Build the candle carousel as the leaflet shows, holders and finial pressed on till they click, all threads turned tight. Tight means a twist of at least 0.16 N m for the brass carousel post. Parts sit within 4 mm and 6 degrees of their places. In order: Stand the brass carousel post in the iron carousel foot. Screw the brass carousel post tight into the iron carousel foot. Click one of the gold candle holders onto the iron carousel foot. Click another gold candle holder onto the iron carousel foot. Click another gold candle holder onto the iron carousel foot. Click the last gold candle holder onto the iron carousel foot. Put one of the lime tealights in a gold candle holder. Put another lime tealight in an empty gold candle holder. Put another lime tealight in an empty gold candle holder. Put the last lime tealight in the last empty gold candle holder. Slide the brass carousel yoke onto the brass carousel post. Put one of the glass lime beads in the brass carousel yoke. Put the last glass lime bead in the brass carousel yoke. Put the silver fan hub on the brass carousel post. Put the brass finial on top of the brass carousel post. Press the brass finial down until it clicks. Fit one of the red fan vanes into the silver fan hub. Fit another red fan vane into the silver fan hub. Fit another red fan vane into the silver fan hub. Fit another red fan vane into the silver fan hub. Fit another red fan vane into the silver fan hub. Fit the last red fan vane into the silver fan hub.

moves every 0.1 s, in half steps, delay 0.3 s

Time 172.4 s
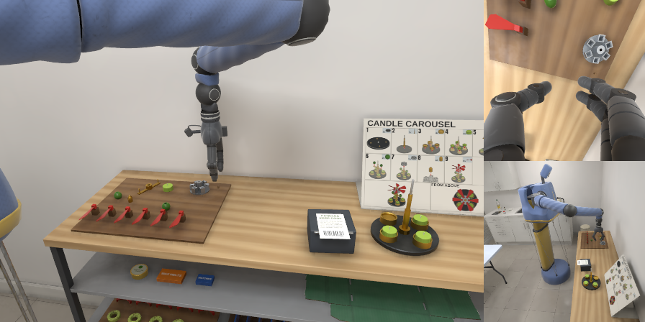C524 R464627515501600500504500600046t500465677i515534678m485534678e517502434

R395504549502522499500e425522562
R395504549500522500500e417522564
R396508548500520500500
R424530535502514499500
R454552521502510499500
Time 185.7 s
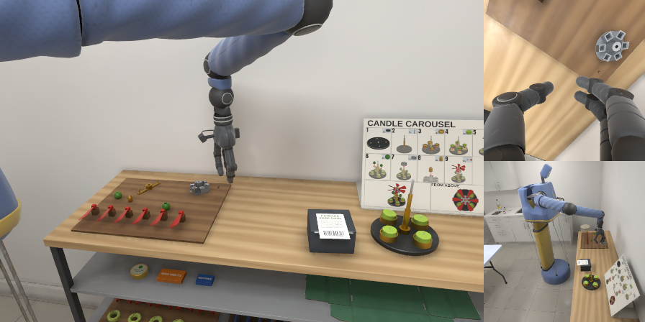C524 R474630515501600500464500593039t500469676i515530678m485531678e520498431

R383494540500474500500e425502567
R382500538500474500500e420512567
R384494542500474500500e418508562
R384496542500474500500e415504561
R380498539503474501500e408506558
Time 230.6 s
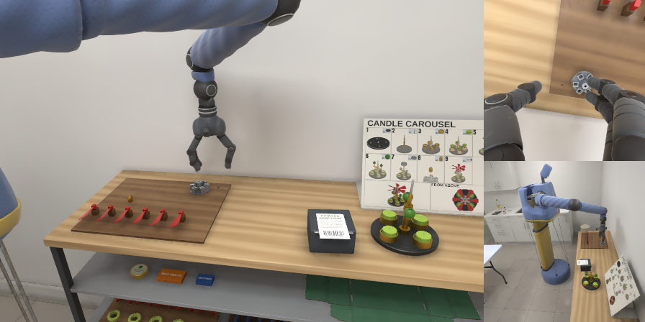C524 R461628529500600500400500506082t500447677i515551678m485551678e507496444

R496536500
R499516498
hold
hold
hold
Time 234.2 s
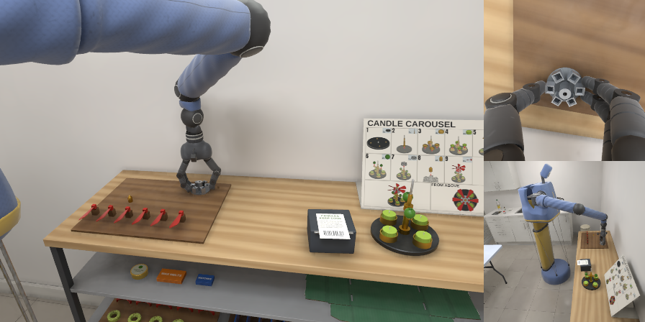C524 R453652533500600500400500504061t500458677i515539678m485543678e498511450

R504452495
R518428488
R546424477500498500500
R578444459498496501500e555460456
R598460450498496501500e564468442
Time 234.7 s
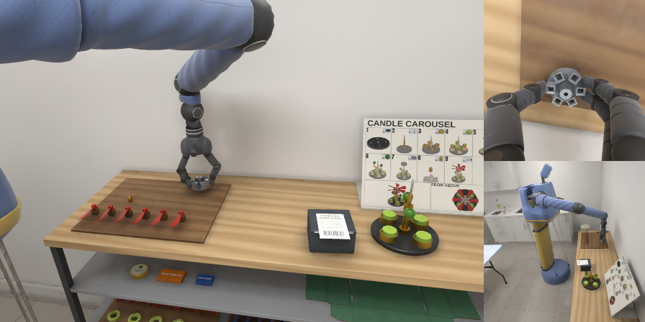C524 R455642532500600500400500504060t500458677i515539678m485543678e502505448

R605466446500496500500e566470438
R604468445500496500500e563472433
R603462447500496500500
R601466446497496499500
R602466446497496499500
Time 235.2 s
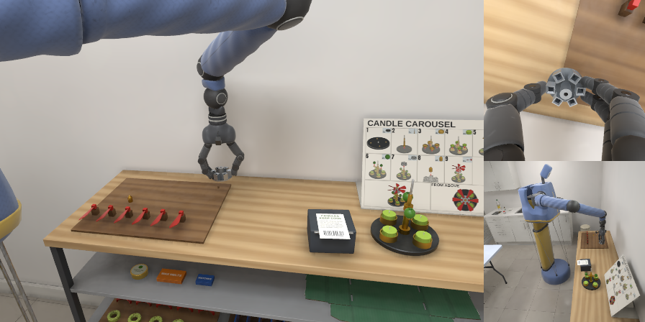C524 R481631520500600501400500501060t500458677i515539678m485542678e520494431

R602466448500496500500e542478436
R601468446500496500500e539474435
R605464446499496498500e536480437
R602464446499496498500e532484439
R602464448500496500500e529484441
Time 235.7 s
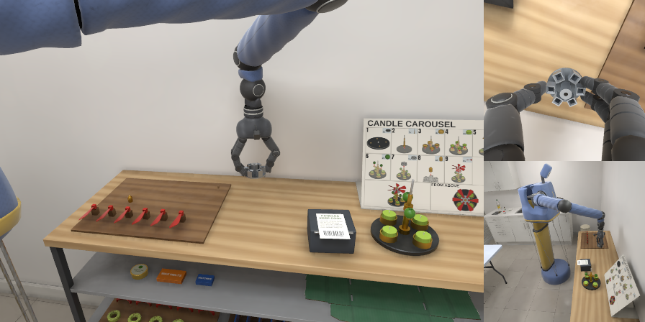C524 R510622506500600501400500496060t500458677i515539678m485542678e534486410

R602468446500496500500e525484443
R601466446499496498500
R601464446499496498500
R600464449
R601466446499496498500e513490458
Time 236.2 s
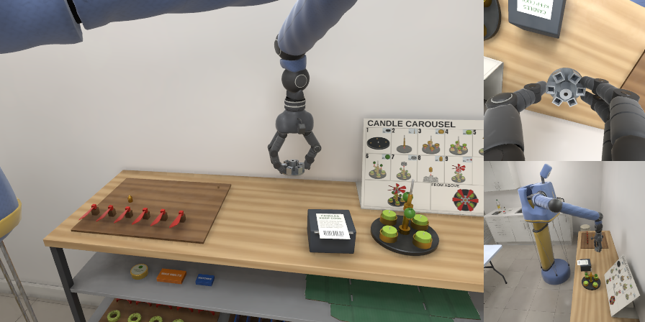C524 R539614491500600500400500492060t500458677i515539678m485542678e543480391

R602466446499496498500e510486465
R600464449500496500500e508486466
R602464446499496498500
R602464446499496498500
R599466447499496498500
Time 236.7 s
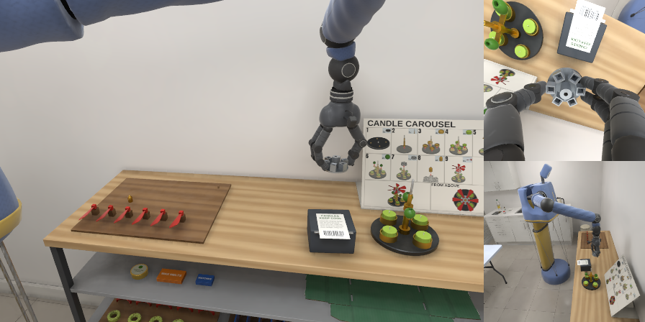C524 R568606477499600500401499488060t500458677i515539678m485542678e548476377

R599466447499496498500
R600468449499496498500e499496498
R598474450499496498500e500512504
R573496459e502532508
R543528474
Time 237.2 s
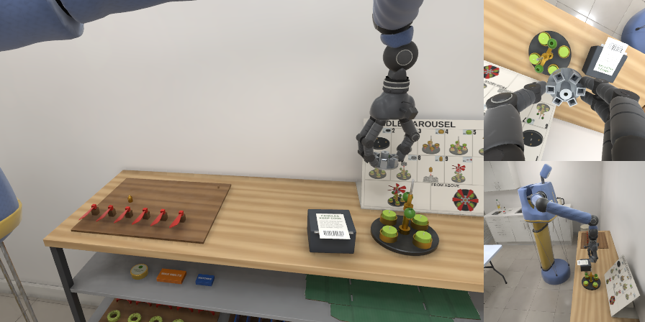C524 R598597463499600500401499484060t500458677i515539678m485542678e549474370

R515540490
R499532498
R496518500
hold
hold
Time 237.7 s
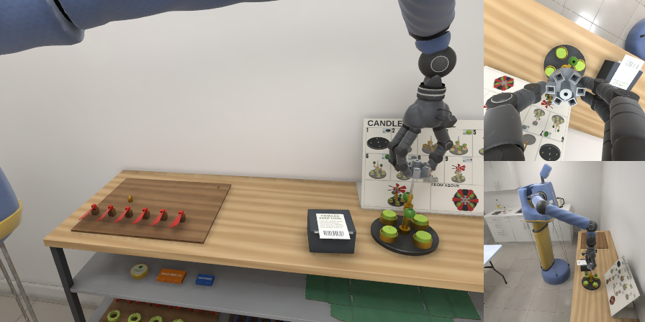C524 R609604457499600500401499483060t500458677i515539678m485542678e550480370

hold
R496496497
hold
hold
R495494498
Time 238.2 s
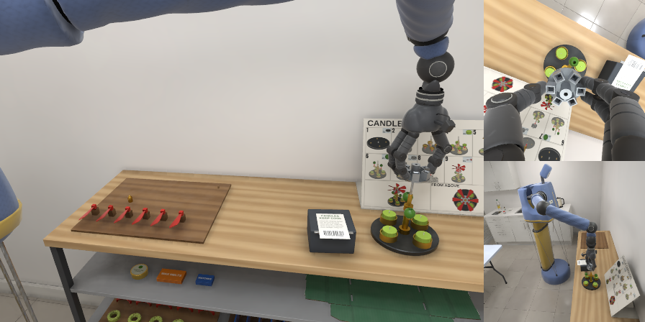C524 R609605457500600500401500483060t500458677i515539678m485542678e550481370

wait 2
R496496500
hold
R495496498500498500500
R496502497
R495510498500496500500
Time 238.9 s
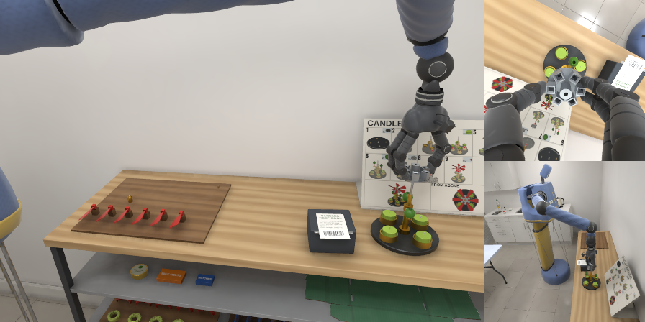C524 R609605457500600500401500483060t500458677i515539678m485542678e550481370

R496512500
R497512499
R496516497
R495522498
R495528498e501542511
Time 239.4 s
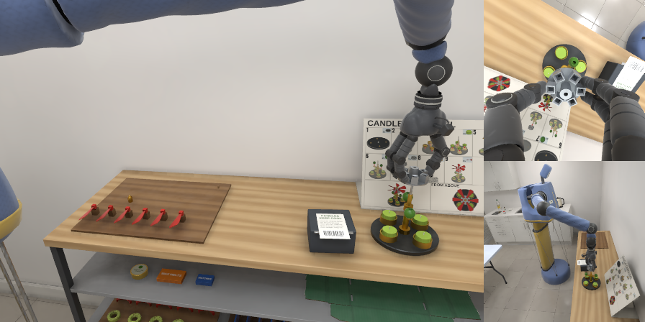C524 R609608457500600500402500481060t500458677i515538678m485542678e550482371

R495532498
R495532496
R495520498
R495508498
hold
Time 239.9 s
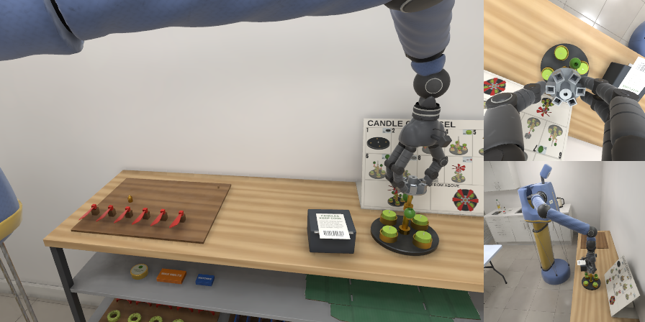C524 R609616457500600500402500481060t500458677i515538678m485542678e550489372

hold
Rt500508499i500496500m500493499
Rt500501500i500501500m500500501
Rt500499500i500502500m500502500
Rt500498500i500503500m500503500
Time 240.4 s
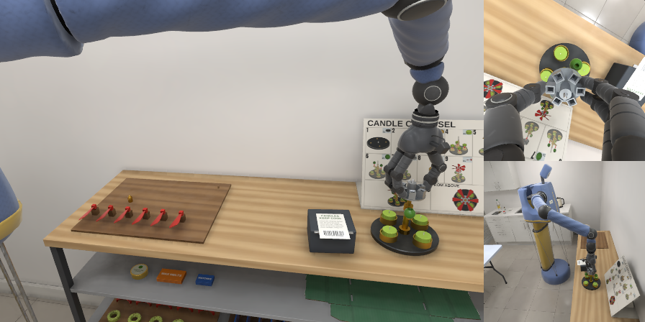C524 R609618457500600500402500481061t500457677i515538678m485543678e550490372

Rt500497500i500504500m500503500
Rt500495500i500509500m500505500
Rt500495500
Rt500497500i500505500m500501500
hold
R497496499
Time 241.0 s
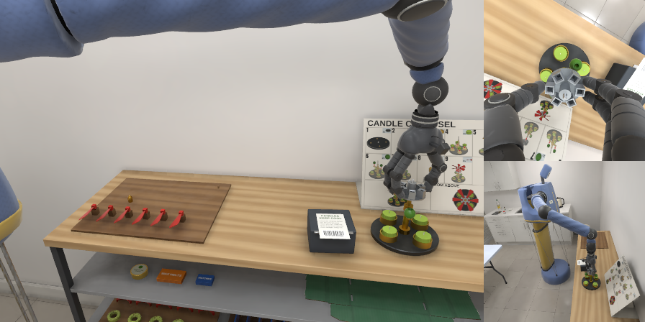C524 R609619457500600500402500481073t500451677i515546678m485548679e550490372

R497488499
R497474499
R493450499
R487424501
R461428508
R421460519
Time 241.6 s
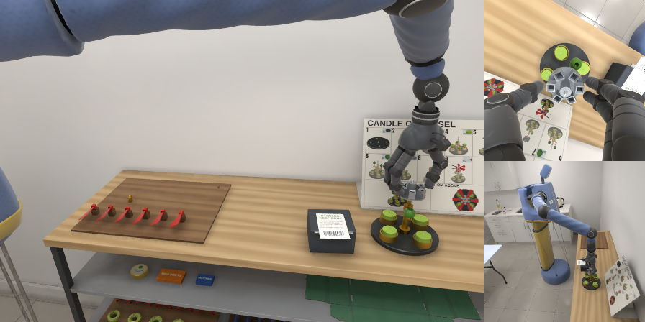C524 R609614457500600500402500481075t500451677i515547678m485548679e550488371

R393490530e500496500
R386506534e498498505
R384512534e498504513
R383514533e498512517
R385510532501498502500e496510523
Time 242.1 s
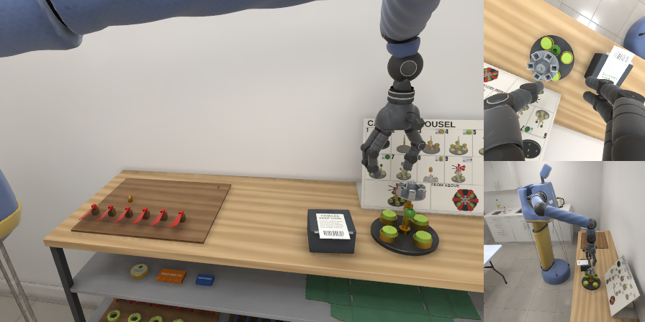C524 R588605463501600500402501481075t500451677i515548678m485548679e551482366

R382512531e496512525
R382512531e494514531
R383510533e492512539
R382512535e491510542
R386512534e487510551
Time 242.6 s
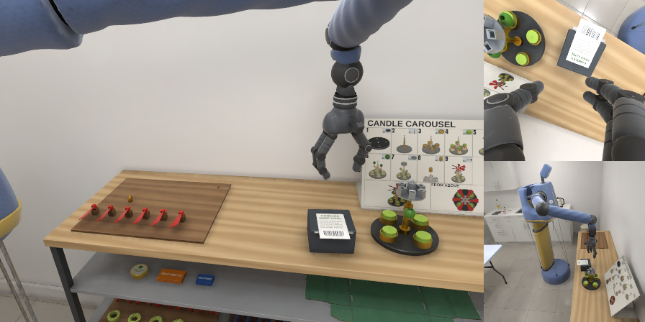C524 R557609472501600500402501480075t500451677i515548678m485548679e550483370

R385512532
R385510532500498500500
R387510531
R385512532e480512559
R383512533e475510566
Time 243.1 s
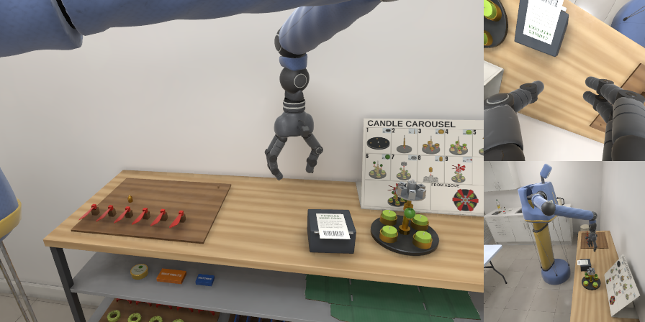C524 R525613481501600500402501480075t500451677i515548678m485548679e547485383

R386508534e472512568
R385510532499498503500e471518567
R384514530e467522569
R385512532e464520570
R386510534e458516573
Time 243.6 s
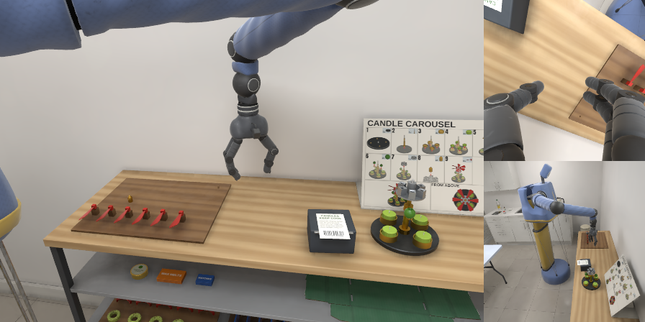C524 R494617490501600500402500479075t500451677i515548678m485548679e539488402

R383510533
R385512532
R387512531
R385510532502498499500e440518577
R383512533e433516578
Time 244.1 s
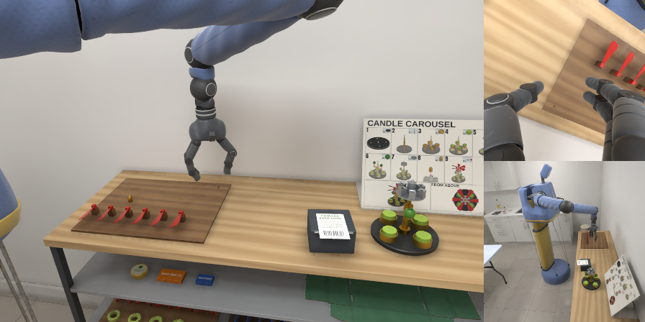C524 R463621499500600499402500479075t500451677i515548678m485548679e526493423

R383512533e431520573
R385512532e431526566
R385510532501498502500e425522567
R384514530e421526564
R388510533e418524562
